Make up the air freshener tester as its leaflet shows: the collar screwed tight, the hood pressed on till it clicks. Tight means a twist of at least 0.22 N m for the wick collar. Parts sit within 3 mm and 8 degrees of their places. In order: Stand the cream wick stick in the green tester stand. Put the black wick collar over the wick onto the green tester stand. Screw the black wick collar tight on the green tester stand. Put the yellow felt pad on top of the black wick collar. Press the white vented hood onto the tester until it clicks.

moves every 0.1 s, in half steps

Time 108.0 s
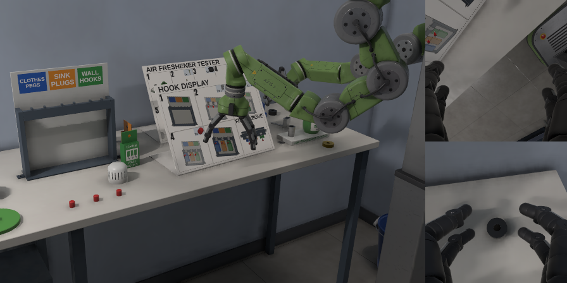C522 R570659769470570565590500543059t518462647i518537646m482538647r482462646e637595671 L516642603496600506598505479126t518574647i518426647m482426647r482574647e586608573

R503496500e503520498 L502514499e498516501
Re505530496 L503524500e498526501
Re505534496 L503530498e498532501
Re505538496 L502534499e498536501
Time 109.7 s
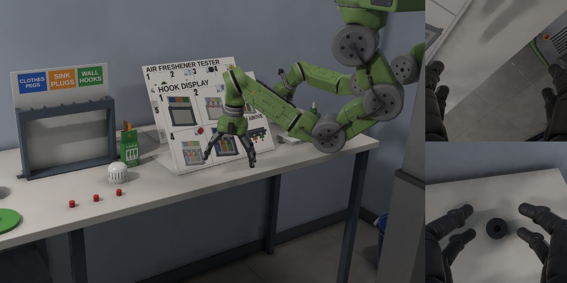C522 R570662770470570565590500543055t518465647i518536646m482536647r482464646e637610670 L516657603496600506598505479126t518574647i518426647m482426647r482574647e586623573

R495542514501500502500t500501500i500499500m500499500r500501500
R497536510m500501500r500499500
R499524506r500497501
R501512502m500501500
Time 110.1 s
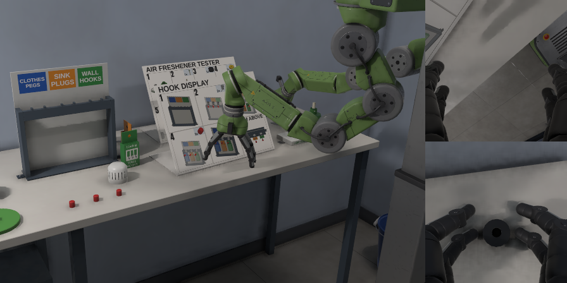C522 R568669773469570565590500543051t518466647i518533646m482533647r482467646e634604674 L516657603496600506598505479126t518574647i518426647m482426647r482574647e586623573

hold
hold
hold
Rt500503500i500498500m500497500r500503500
Rt500509500i500492500m500492500r500508500
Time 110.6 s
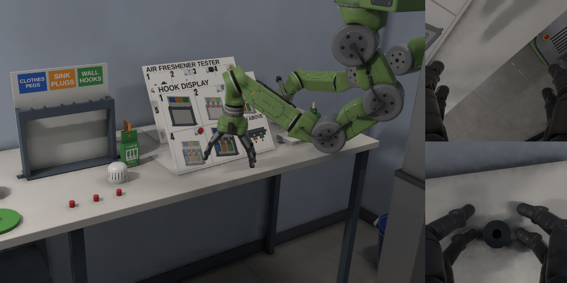C522 R568670773469569565590500543051t518466647i518534646m482534646r482466647e634603675 L516657603496600506598505479126t518574647i518426647m482426647r482574647e586623573

Rt500512500i500488500m500488500r500512500
Rt500506500i500489500m500489500r500512500
Rt500505500i500495500m500495500r500505500
Rt500502500i500499500m500499500
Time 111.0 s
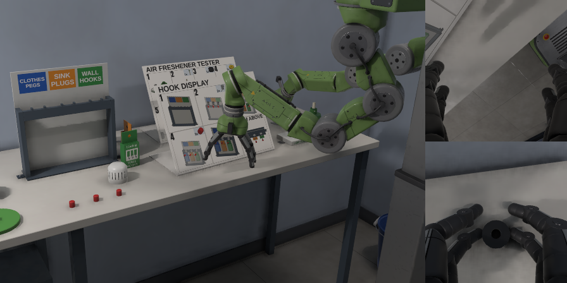C522 R568670773469569565590500543030t518477647i518523646m482525647r482474647e634603675 L516657603496600506598505479126t518574647i518426647m482426647r482574647e586623573

Rt500506498i500495498m500492497r500508497
Rt500511496i500486495m500484494r500517494
Rt500515494i500479492m500476491r500525491
hold
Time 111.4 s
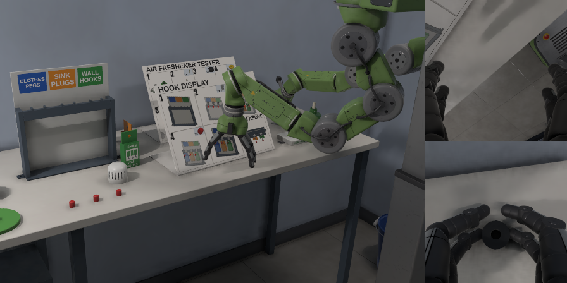C522 R568670773469569565590500543013t518486644i518514643m482523646r482475646e634603675 L516657603496600506598505479126t518574647i518426647m482426647r482574647e586623573

R505498496t500491504i500510505m500498501r500504501
R505484496t500487505
R505468496m500497501r500505501
R503452498m500495500r500506499
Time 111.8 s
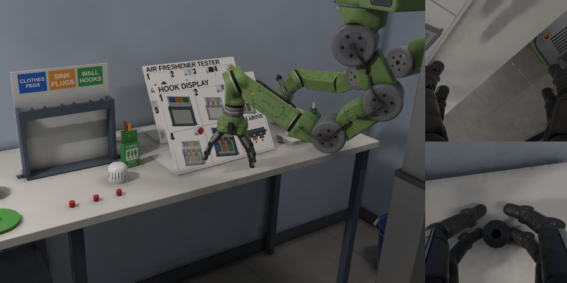C522 R568668773469570565590500543020t518481646i518517646m482525647r482475648e635605674 L516657603496600506598505479126t518574647i518426647m482426647r482574647e586623573

R502448496m500494499r500507498
R502462496i500501500m500493498r500507498
Rr500508498
Rm500492498r500508498
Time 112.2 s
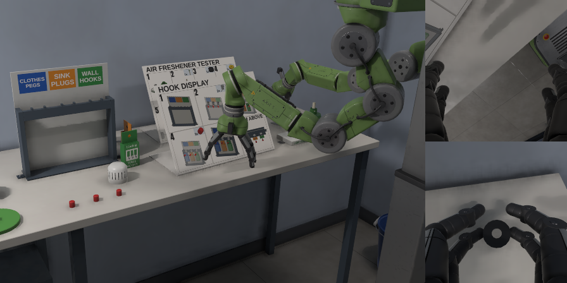C522 R568660773469569565590500543025t518479646i518521647m482525648r482476648e636607672 L517657603496600506598505479126t518574647i518426647m482426647r482574647e586623573

Rm500491498r500509498
Rm500491497r500509497
Rm500490497r500510497
R506494491500498500500m500489497
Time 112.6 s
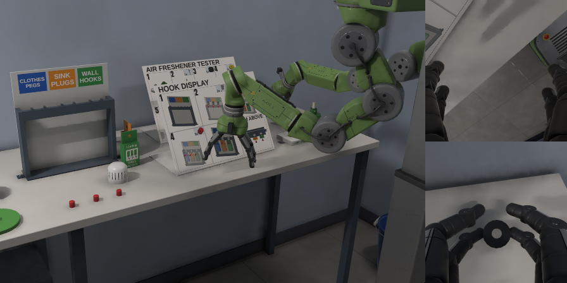C522 R568660773469570565590500543025t518479646i518521647m482524647r482476647e636607672 L516657603496600506598505479126t518574647i518426647m482426647r482574647e586623573

R514486475500496500500m500489497r500511497
R523476454500494500500m500488496
R531468433501490502500r500512496
R537462421501488502500m500487496
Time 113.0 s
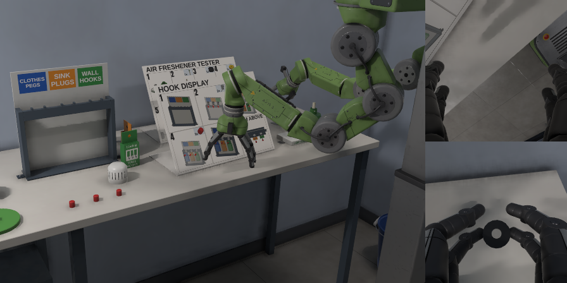C522 R572656764466569564588500547025t518479646i518521647m482524647r482476647e642616664 L516658603497600506598505479126t518574647i518426647m482426647r482574647e586623573

R539460415498488501500m500487496r500513496
R539456415497488500500m500486496
R539458415499488498500r500514496
R539458415500488500500m500485496
